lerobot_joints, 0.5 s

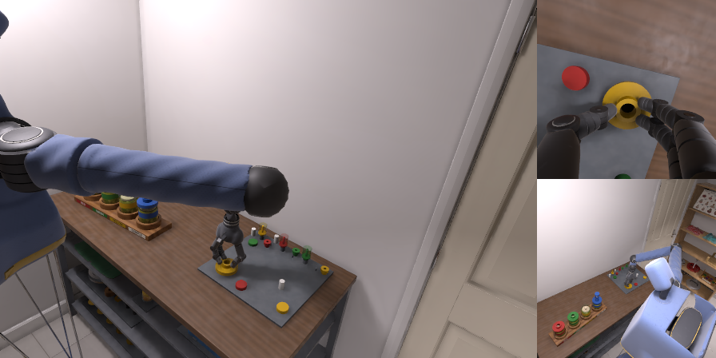R joints 99 73 -123 116 -66 -7 41, 568 -505 58, 0 3 -100, 1 100 3, 31, tips 0 -27 176, 15 27 177, -15 26 178. Torso joints 799. Base. Camera -346 -1066 951, 82 38 -44, 46 -88 10
{"j1.pos": 98.6, "j2.pos": 72.7, "j3.pos": -122.9, "j4.pos": 115.9, "j5.pos": -65.6, "j6.pos": -7.4, "j7.pos": 41.2, "grip.pos": 20, "thumb_x.pos": 0.0, "thumb_y.pos": -27.0, "thumb_z.pos": 175.9, "index_x.pos": 15.2, "index_y.pos": 26.7, "index_z.pos": 177.4, "middle_x.pos": -15.2, "middle_y.pos": 26.0, "middle_z.pos": 177.6, "t1.pos": 799.0, "forward.pos": 0.0, "left.pos": 0.0, "turn_left.pos": 0.0}

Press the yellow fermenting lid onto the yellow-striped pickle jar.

{"j1.pos": 104.5, "j2.pos": 67.8, "j3.pos": -120.7, "j4.pos": 122.7, "j5.pos": -71.6, "j6.pos": -3.9, "j7.pos": 53.2, "grip.pos": 10, "thumb_x.pos": 0.0, "thumb_y.pos": -10.4, "thumb_z.pos": 170.3, "index_x.pos": 15.2, "index_y.pos": 12.9, "index_z.pos": 173.4, "middle_x.pos": -15.2, "middle_y.pos": 12.2, "middle_z.pos": 173.5, "t1.pos": 797.5, "forward.pos": 0.0, "left.pos": 0.0, "turn_left.pos": 0.0}
